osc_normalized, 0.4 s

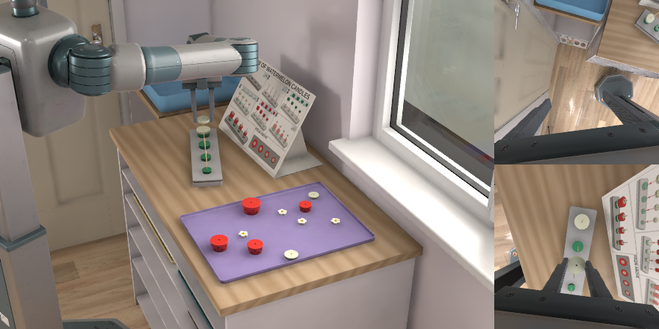R 616 -40 151, 0 0 -100, 75 -66 0, 43. L 385 547 434, 0 0 -100, 0 -100 0, 128. Base. Camera -868 -1659 1238, 63 60 -50, 69 -73 -1

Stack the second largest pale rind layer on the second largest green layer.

[0.003, 0.006, -0.042, 0.000, 0.000, 0.000, 0.42, -0.001, -0.003, 0.001, 0.000, 0.000, 0.000, -1.00, 0.000, 0.000, 0.000]
